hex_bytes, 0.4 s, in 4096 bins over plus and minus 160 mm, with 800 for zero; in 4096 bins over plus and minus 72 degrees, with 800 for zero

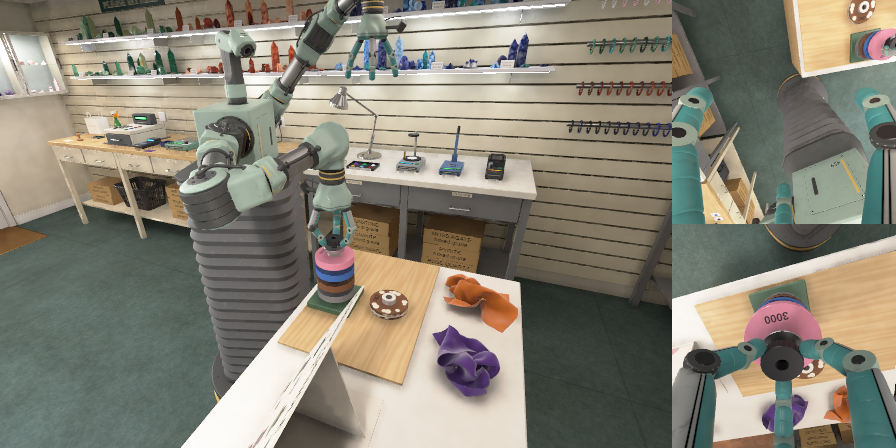R -18 405 744, 0 100 0, 93 0 36, 39, tips 0 -28 147, 22 13 146, -24 14 147. L 104 47 1090, 0 100 0, -8 0 -100, 142, tips 0 82 147, 71 -41 147, -71 -41 147. Base. Camera 604, -1 44 90, 100 3 0

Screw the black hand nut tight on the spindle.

7FC80D801808800299AA98007C58068238168057DE811803804803802800800800000800800800800800800800800800800800800
